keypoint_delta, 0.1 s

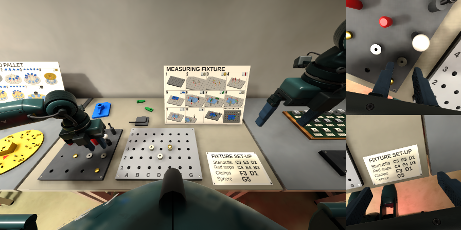R 306 237 221, 0 100 0, 100 0 0, 110. L -293 401 239, 1 100 0, 97 -1 26, 32. Base. Head 0 44. Camera 480, 0 69 72, 100 0 0

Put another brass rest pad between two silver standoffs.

R500500500 L449504496498500500498499500
